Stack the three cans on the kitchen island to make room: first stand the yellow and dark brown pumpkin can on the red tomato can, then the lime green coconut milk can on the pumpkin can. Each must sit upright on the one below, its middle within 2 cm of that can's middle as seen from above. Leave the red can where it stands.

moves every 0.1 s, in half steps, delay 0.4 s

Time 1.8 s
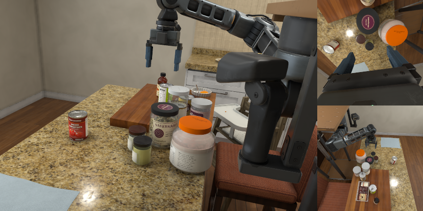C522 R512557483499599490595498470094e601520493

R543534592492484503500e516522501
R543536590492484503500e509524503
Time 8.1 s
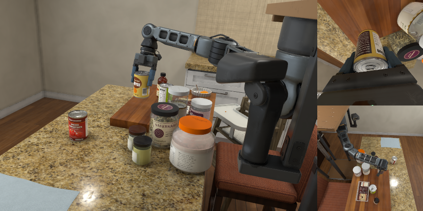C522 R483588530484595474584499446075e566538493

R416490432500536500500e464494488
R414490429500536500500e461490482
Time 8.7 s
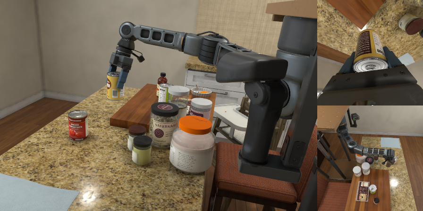C522 R455587511475595482557499418075e555536489

R438506439500514502500e447500474
R450512451
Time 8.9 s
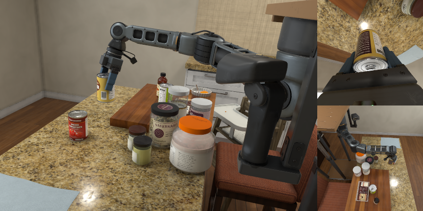C522 R448587505473595484550499413074e550535487

R460514462
R474512476
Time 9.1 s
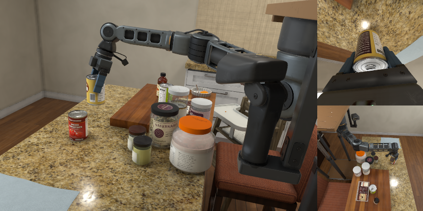C522 R439588496472595487542499409074e544535484

R485508484
R493504493
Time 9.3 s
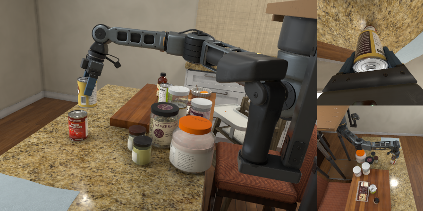C522 R433590491472595487540500408074e540535481

R497500494
R499498496
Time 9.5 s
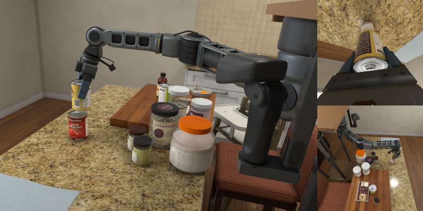C522 R431592490472595487540500408074e537537479

hold
hold
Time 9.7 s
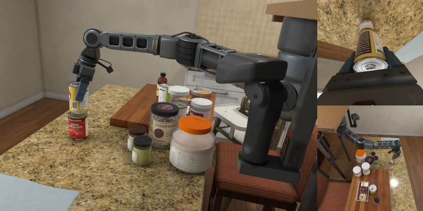C522 R430593489471595487540500408074e536538479

hold
hold
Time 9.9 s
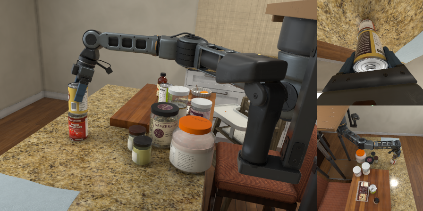C522 R430593489471595487540500408074e535538479

hold
R504492499
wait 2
R502494500
hold
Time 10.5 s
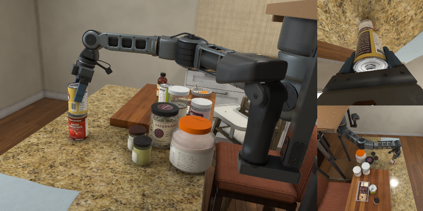C522 R430593489471595487540500408074e535538479

hold
R500496498
R498498498
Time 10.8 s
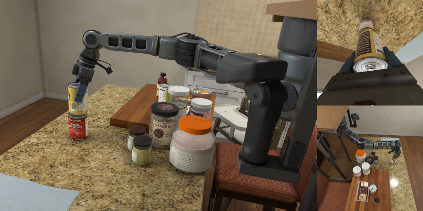C522 R430593489471595487540500408074e535538479

R496500499
R496500501
